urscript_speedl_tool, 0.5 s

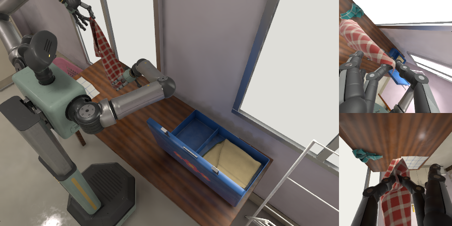R -291 1179 1151, -51 76 39, -61 0 -79, 0, tips 0 -7 145, 23 84 143, 0 7 148, -23 78 145. L -428 799 1251, 72 69 -1, 69 -72 -2, 0, tips 0 7 145, 23 -77 146, 0 -7 148, -23 -78 145. Base. Camera 1452, 0 80 60, 100 0 0

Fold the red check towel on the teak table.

speedl(in_tool([0.055, 0.025, -0.085, 0.01, 0.17, 0.03]), a=5) # right
rq_move(255) # right
set_thumb([0.000, 0.000, 0.000]) # right
set_index([0.000, 0.000, 0.000]) # right
set_middle([0.000, 0.000, 0.000]) # right
set_ring([0.000, 0.000, 0.000]) # right
speedl(in_tool([-0.008, -0.072, 0.039, -0.01, 0.32, -0.32]), a=5) # left
rq_move(255) # left
set_thumb([0.000, 0.000, 0.000]) # left
set_index([0.000, 0.000, 0.000]) # left
set_middle([0.000, 0.000, 0.000]) # left
set_ring([0.000, 0.000, 0.000]) # left
set_base([0.000, 0.000, 0.000])
